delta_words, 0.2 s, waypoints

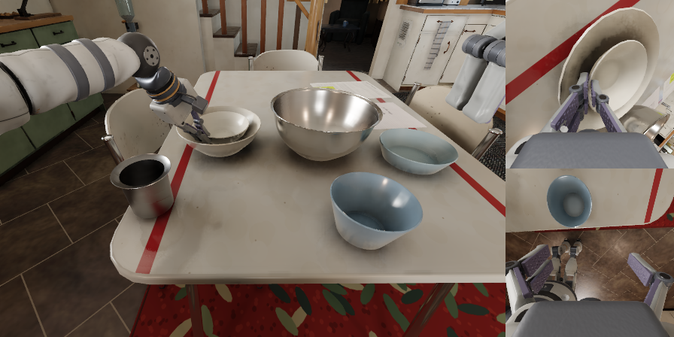R 257 92 198, 0 100 0, 100 0 -6, 120. L -124 296 522, 29 87 40, 43 -49 76, 3. Camera 359, 0 61 79, 100 0 0

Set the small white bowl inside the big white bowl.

R right 0 L down 11 near 1 tipaway 0 close 3
